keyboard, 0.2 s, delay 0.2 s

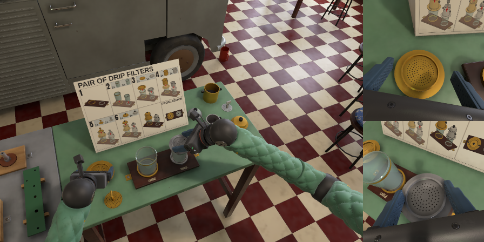R 41 816 560, -62 73 31, 45 0 89, 69. L -267 880 464, -4 68 73, 100 0 6, 99. Base. Camera 945, 4 78 63, 100 -5 0

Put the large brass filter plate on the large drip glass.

R> f3 x5 L> a1 f19 w9
